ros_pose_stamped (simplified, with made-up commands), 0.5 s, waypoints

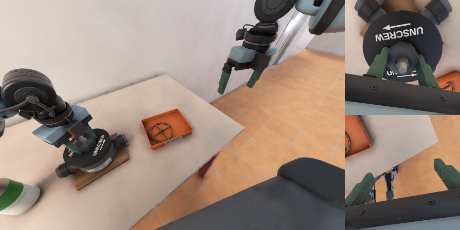R 468 -337 250, 0 0 -100, 0 -100 0, 110. L 496 191 120, 0 0 -100, 78 -62 -1, 48. Base. Camera 213 -25 463, 66 -22 -72, -31 -95 0
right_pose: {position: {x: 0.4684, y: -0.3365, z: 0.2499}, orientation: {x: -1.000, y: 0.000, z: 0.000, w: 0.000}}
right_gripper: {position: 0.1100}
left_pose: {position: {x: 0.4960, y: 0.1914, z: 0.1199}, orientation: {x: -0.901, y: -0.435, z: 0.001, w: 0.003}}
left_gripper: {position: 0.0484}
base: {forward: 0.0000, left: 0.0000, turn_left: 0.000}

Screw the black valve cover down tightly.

right_pose: {position: {x: 0.4681, y: -0.3360, z: 0.2497}, orientation: {x: -1.000, y: 0.000, z: 0.000, w: 0.000}}
left_pose: {position: {x: 0.4959, y: 0.1914, z: 0.1205}, orientation: {x: -0.987, y: -0.160, z: 0.002, w: -0.001}}
left_gripper: {position: 0.0389}
base: {forward: -0.0001, left: 0.0003, turn_left: 0.000}
